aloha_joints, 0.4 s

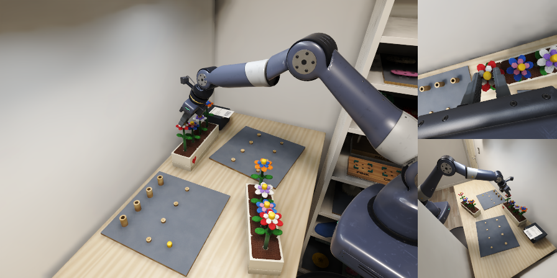R joints -9 64 43 9 43 -17, 787 138 218, 47 18 -86, 36 -93 0, 24. Torso joints 580. Base. Camera 86 654 733, 60 -56 -57, -68 -73 -1
[-0.154, 1.124, 0.744, 0.156, 0.758, -0.302, 0.22, 0.580, 0.000, 0.000, 0.000]

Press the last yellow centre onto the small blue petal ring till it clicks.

[-0.205, 0.917, 1.059, 0.114, 0.630, -0.208, 0.24, 0.580, 0.000, 0.000, 0.000]
